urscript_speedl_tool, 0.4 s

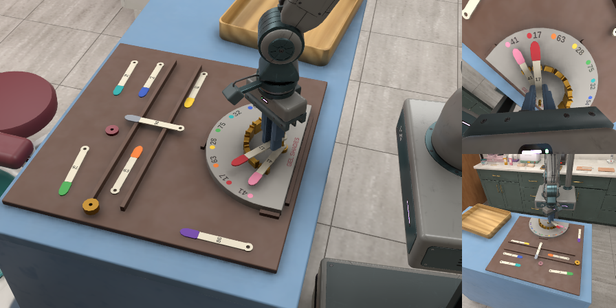R 87 709 732, 1 100 -1, -59 1 80, 13. Camera 1657, 1 71 70, 100 -2 0

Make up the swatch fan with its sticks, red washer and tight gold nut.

speedl(in_tool([-0.002, 0.000, 0.024, 0.00, 0.00, 0.00]), a=5)
rq_move(255)
